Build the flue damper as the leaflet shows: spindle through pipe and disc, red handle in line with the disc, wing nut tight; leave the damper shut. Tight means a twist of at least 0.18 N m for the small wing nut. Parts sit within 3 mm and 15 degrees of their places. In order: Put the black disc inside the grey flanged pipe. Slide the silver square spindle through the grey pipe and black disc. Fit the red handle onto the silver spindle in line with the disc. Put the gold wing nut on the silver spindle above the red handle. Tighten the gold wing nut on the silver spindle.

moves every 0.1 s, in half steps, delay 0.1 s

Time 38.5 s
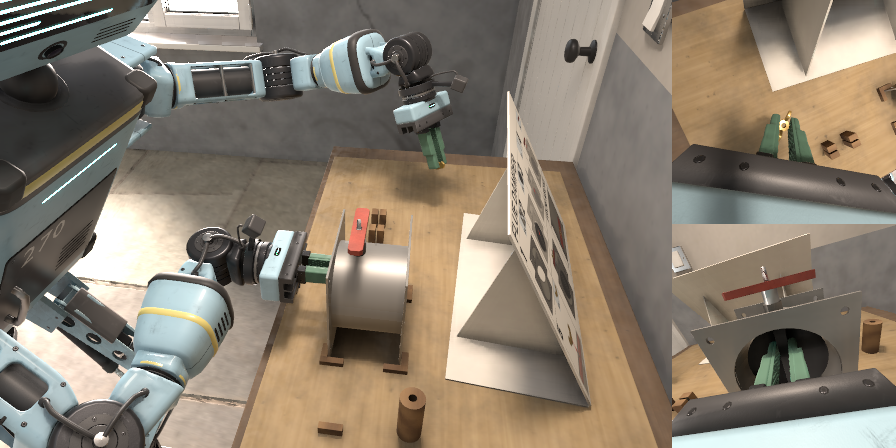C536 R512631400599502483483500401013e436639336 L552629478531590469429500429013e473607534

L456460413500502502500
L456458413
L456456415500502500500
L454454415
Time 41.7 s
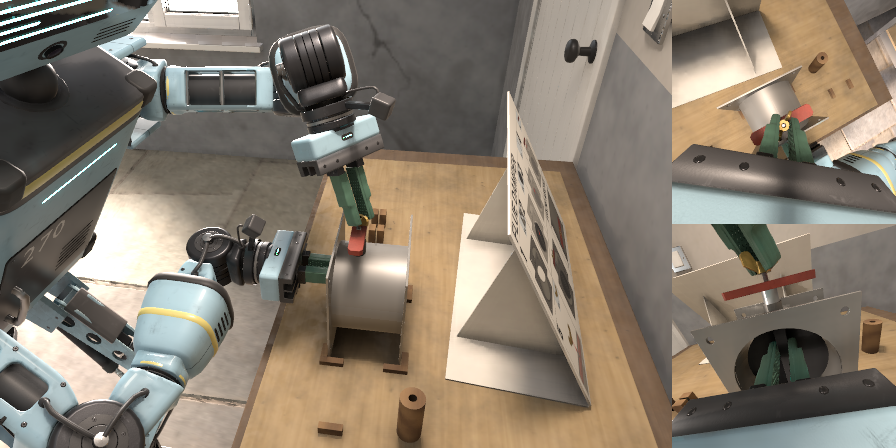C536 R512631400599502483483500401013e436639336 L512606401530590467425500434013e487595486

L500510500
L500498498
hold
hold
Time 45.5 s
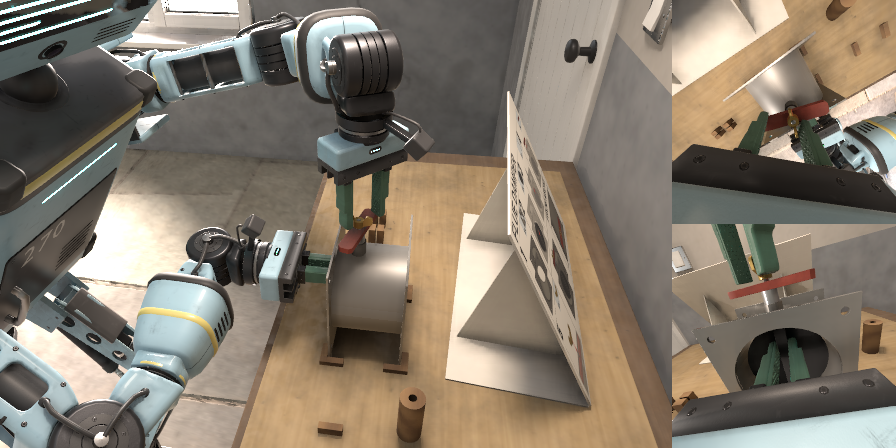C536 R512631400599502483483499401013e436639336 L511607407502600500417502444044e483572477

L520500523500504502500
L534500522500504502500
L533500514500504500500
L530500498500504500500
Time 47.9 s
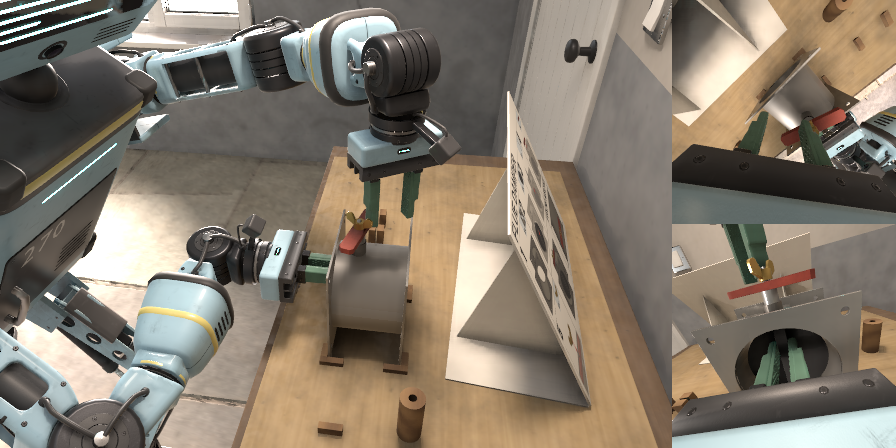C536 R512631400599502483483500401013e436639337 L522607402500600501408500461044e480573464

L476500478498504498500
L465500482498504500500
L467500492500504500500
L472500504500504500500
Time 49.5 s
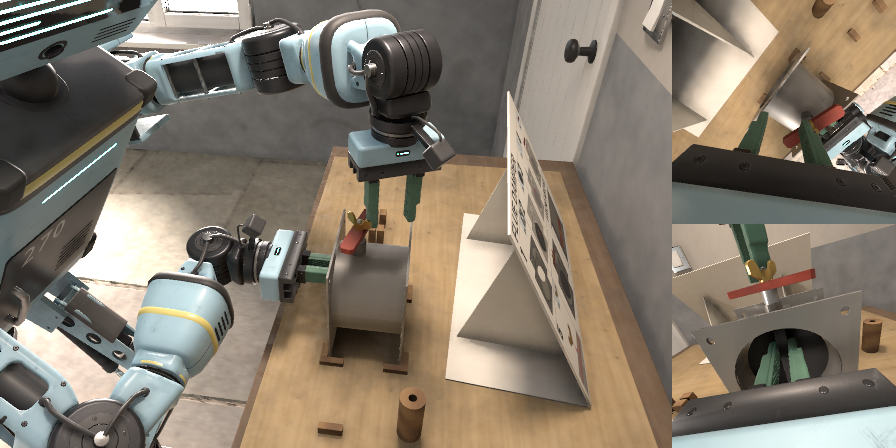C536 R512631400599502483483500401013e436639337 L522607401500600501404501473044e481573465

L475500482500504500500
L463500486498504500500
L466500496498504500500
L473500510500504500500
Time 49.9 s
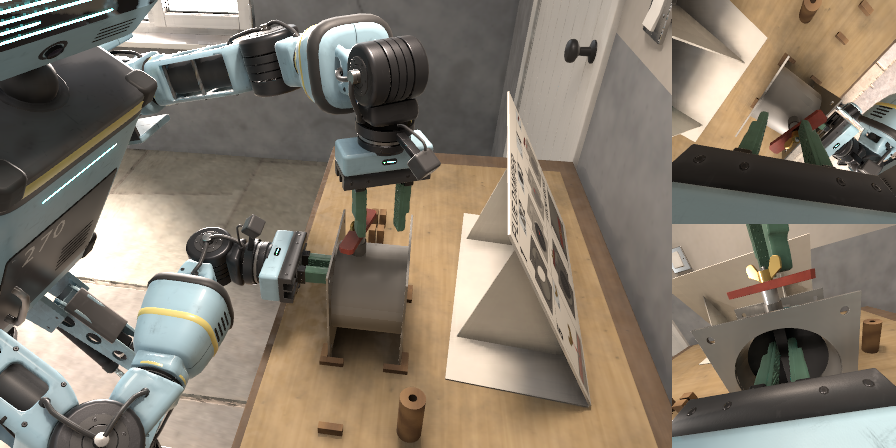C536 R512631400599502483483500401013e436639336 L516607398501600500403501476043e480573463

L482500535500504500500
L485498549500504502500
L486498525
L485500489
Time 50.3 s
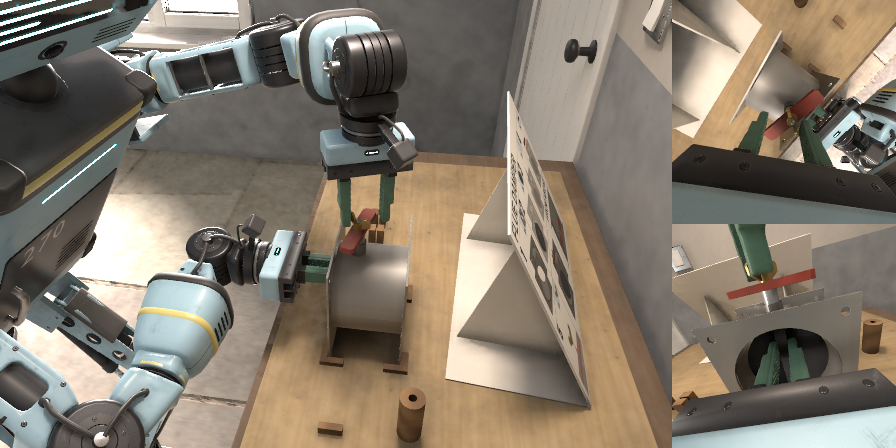C536 R512631400599502484484499401013e436639336 L513607405501600500402501479044e483573472

L488500477
hold
hold
hold
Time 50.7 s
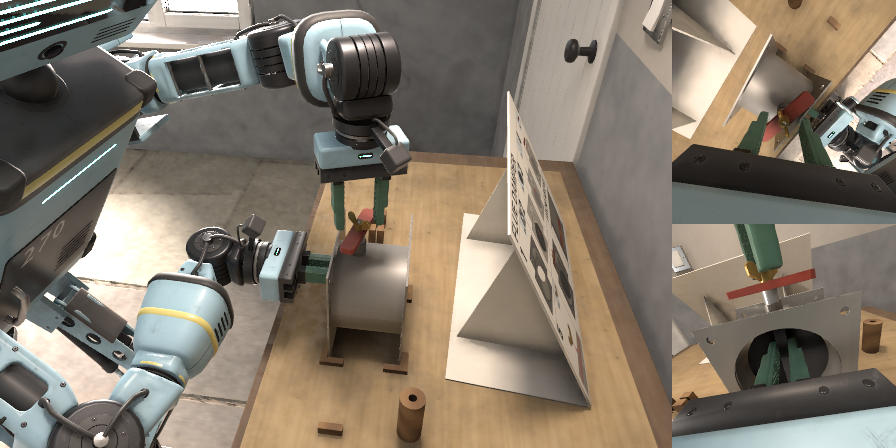C536 R512631400599502483483500401013e436639336 L511607402501600500402501479044e482573471

L500500500500500500460
L500500500500500498460
L500500500500500498460
L500500500500500500500
hold
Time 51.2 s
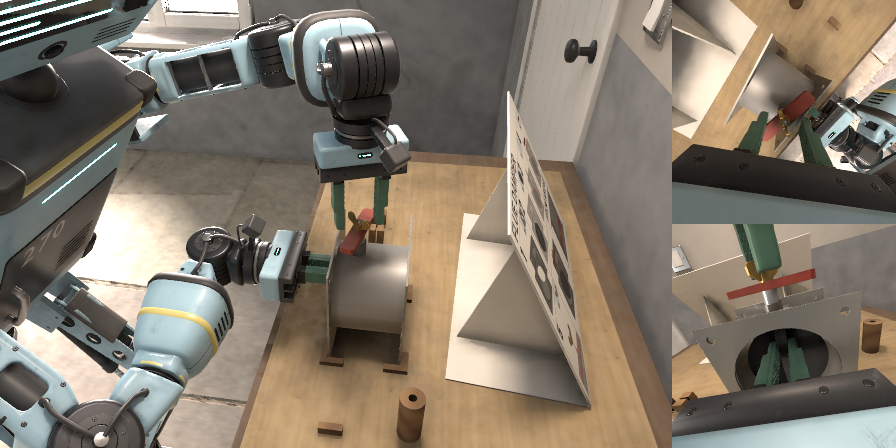C536 R512631400599502483483500401013e436639336 L511607402501600500402501479044e482573471

L500500500500500500460
L500500500500500500472
hold
L500500500500506500500
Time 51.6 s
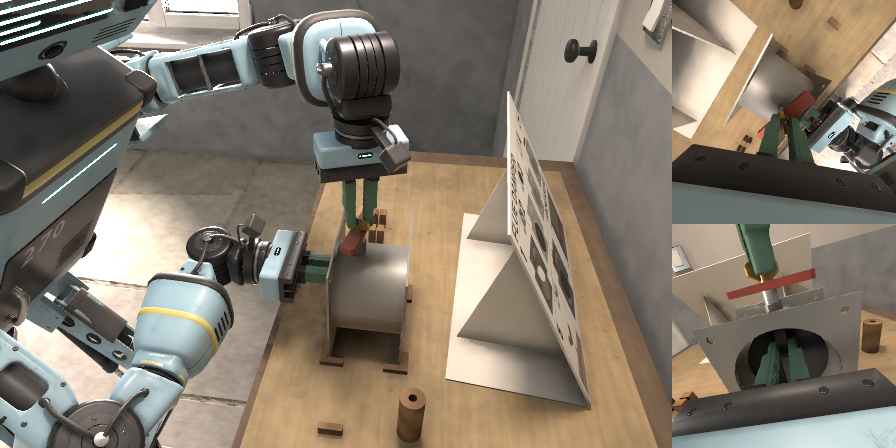C536 R512631400599502483483500401013e436639336 L511607402501600500402501479013e482573471

L500500500500532500500
L500500500500560500500
L500500500500572500500
L500500500500574500500
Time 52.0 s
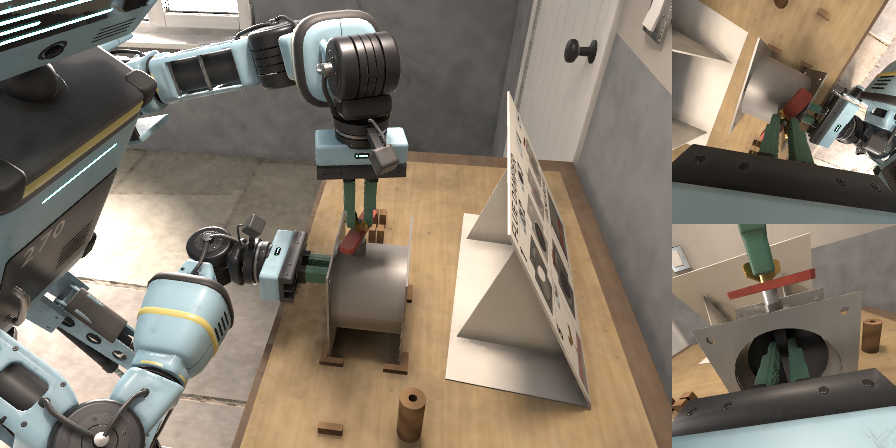C536 R512631400599502483483500401013e436639336 L511607402501600500400501502013e482573471

L500500500500576500500
L500500500500576500500
L500500502500574500500
L498500502500570500500
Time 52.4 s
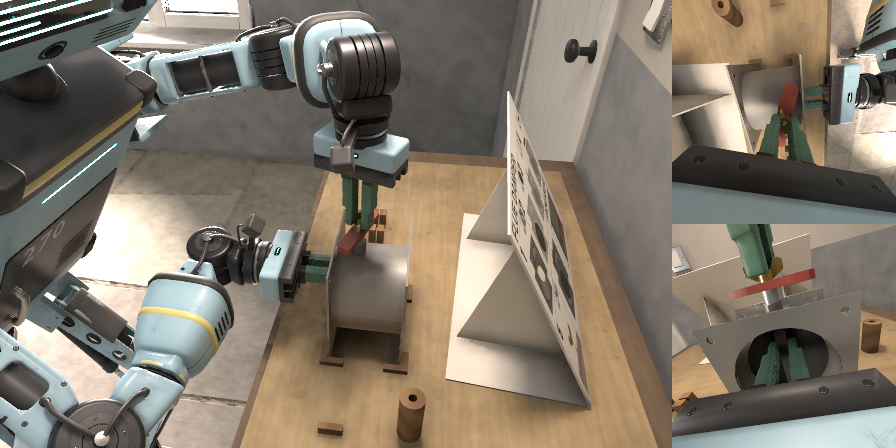C536 R512631400599502483483500401013e436639337 L511607402501600500416501555013e483574471

L498500502500546500500
hold
R500500500500500500500 L500500500500492500500
hold
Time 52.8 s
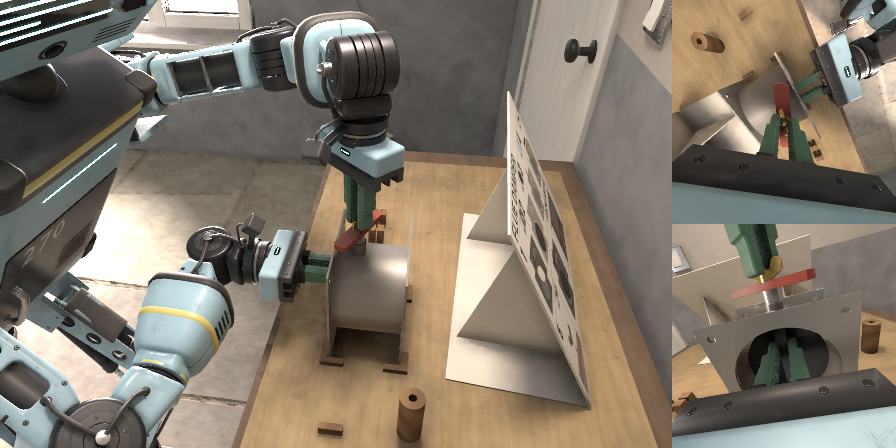C536 R511631400598502483483499402014e436639337 L511607402501600500438501579013e483575471

hold
hold
hold
hold
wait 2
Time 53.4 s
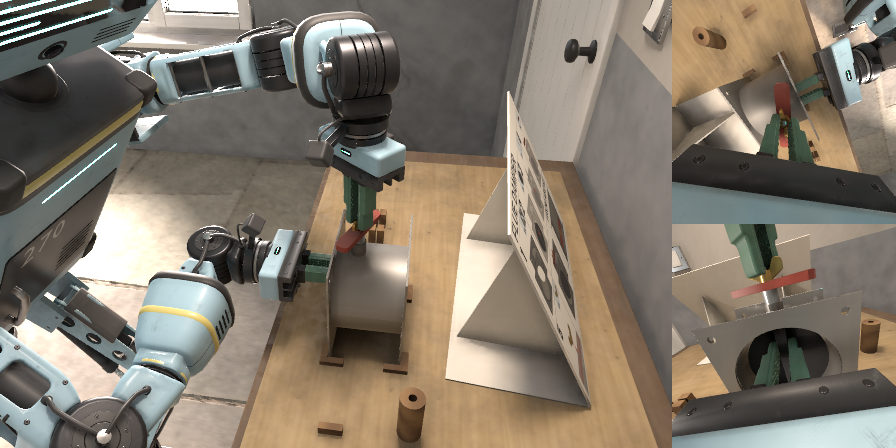C536 R511631400598502482482499402013e436639337 L511607402501600500434501575013e483575471

L500500500500482500500e496484504
L500500500500464500500
L500500500500456500500
L500500500500460500500
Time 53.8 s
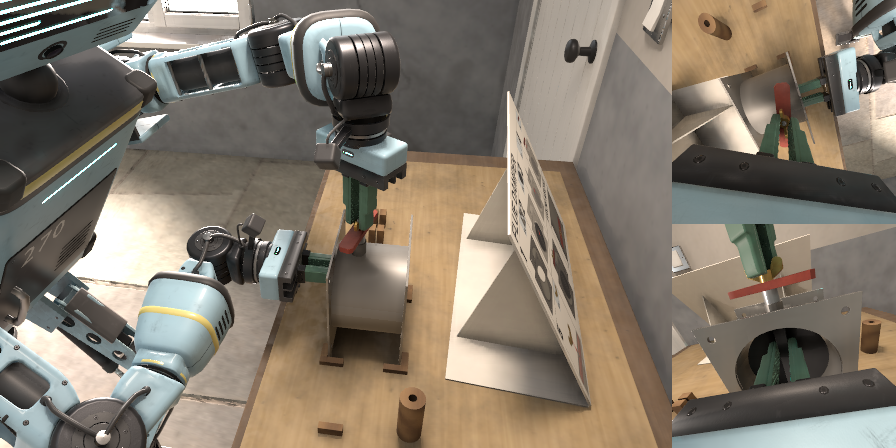C536 R511631400598502482483499402013e436639337 L511607402501600500422501563013e482573471

L500500500500474500500
hold
hold
R500500500500500500521 L500500500500500500537
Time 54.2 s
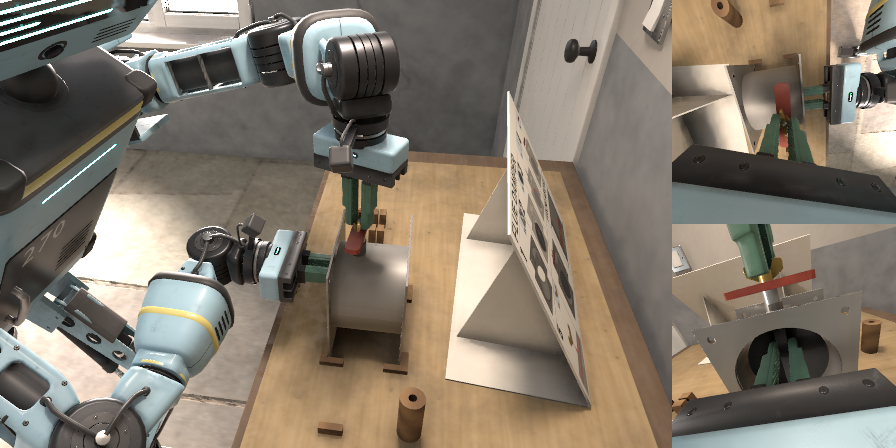C536 R511631400598502483483499402013e436639337 L511607402502600500413501550013e482572471

hold
hold
hold
hold
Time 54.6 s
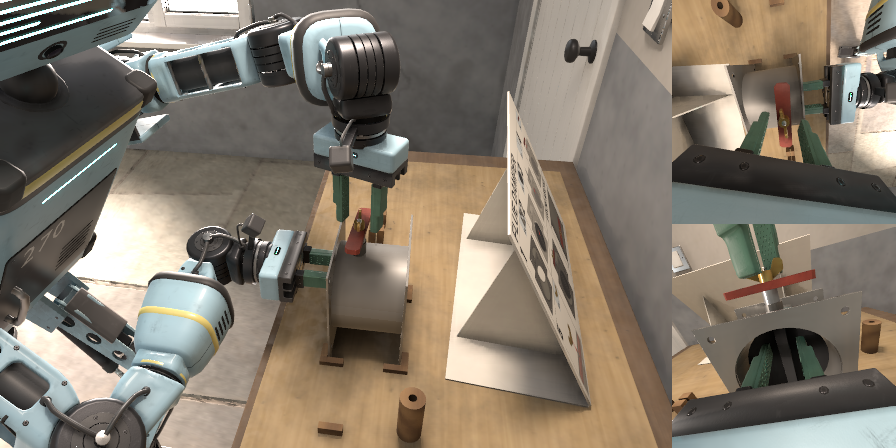C536 R511631400598502483483499402034e436639337 L511607402502600500413501550048e482572471

hold
R498500500 L500498500
R492500501 L500490500
R482500503 L498478502
R464498504500498500500 L490462507496500496500
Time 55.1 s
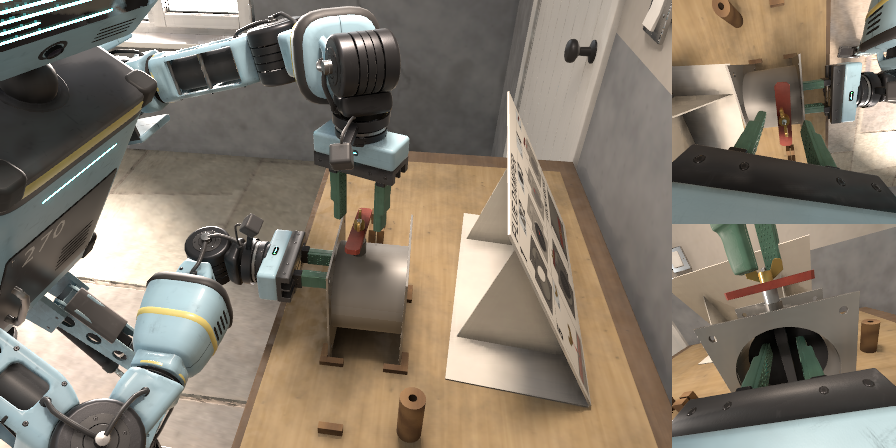C536 R510631400598502483483499402034e436639337 L511606402502600500413501550050e482572471

R448498501500496500500 L481450515491500491500
R435492494500490500500 L466446528487500485500
R431488485500484500500 L456452537483500479500
R432486478500480500500 L451456539480500477500e496476592
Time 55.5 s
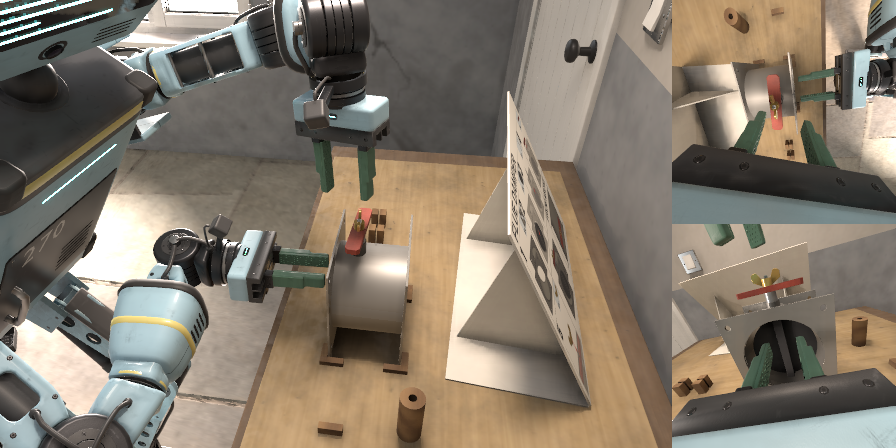C536 R498630400599502488488499401034e433641333 L505596406511599492414513550050e482567479

R440486476500478500500 L454464537483500479500
R458490479500482500500 L466472528487500485500
R475494486500490500500 L479484517491500491500
R489498493500496500500 L490494507
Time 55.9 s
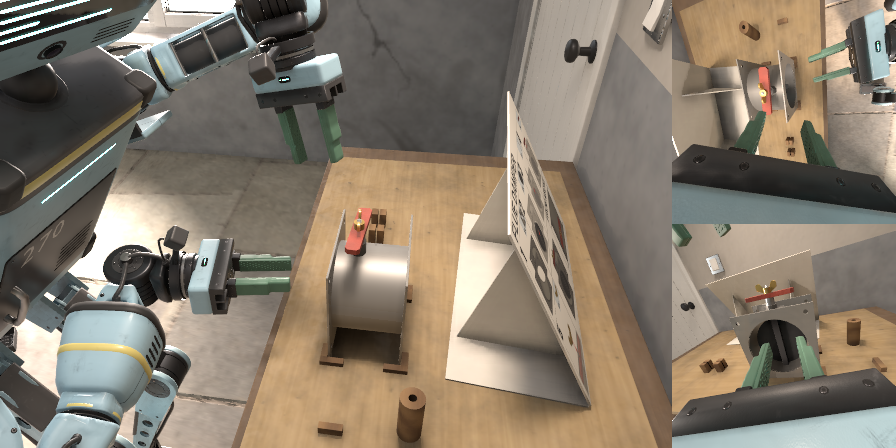C536 R487628395600502503503499400034e424639318 L496588414526595480418532547050e480563497

R498500498500498500500 L498498502
R500500500
hold
hold
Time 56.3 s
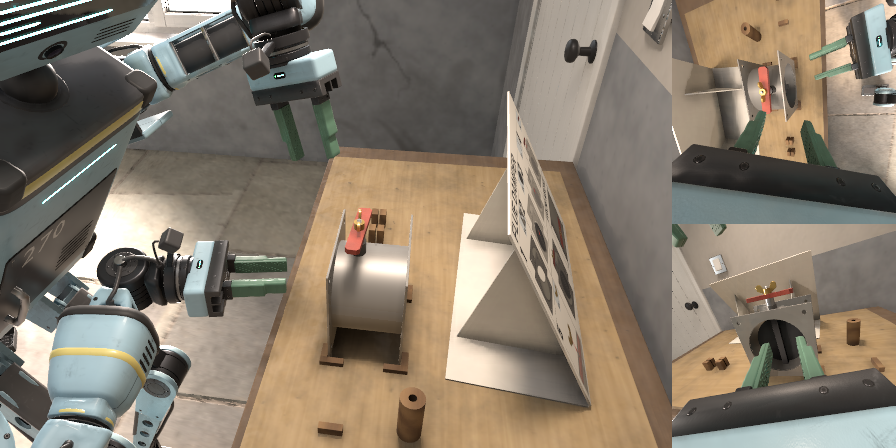C536 R486628395600502504504499400034e424639318 L496588414526594480418532547050e480563498

hold
hold
hold
hold
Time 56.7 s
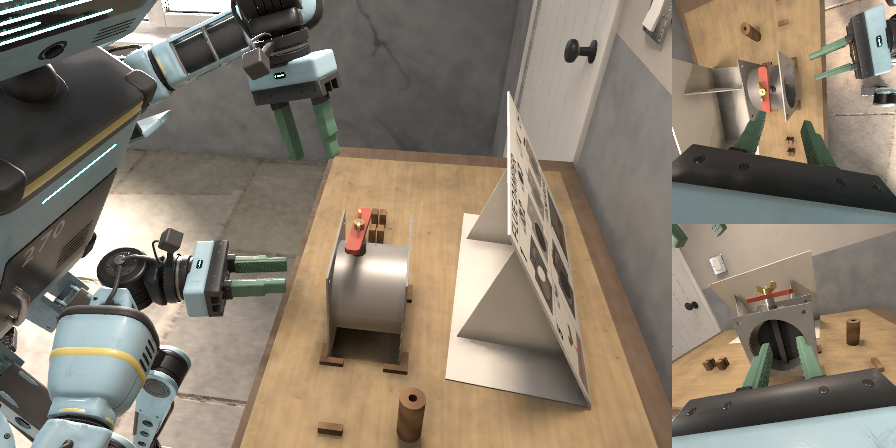C536 R486628395600502504504499400034e424639318 L496588414526595480418532547050e480563498

hold
hold
hold
hold
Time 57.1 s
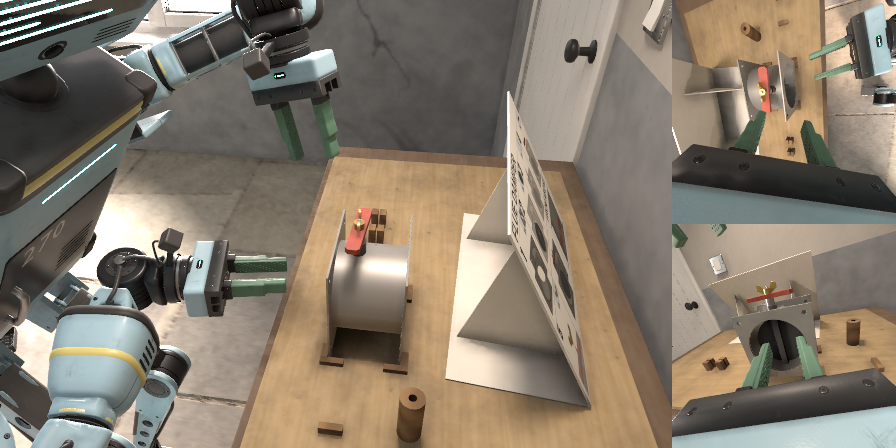C536 R486628395600502504504499400034e424639318 L496588414526595480418532547050e480563498

done
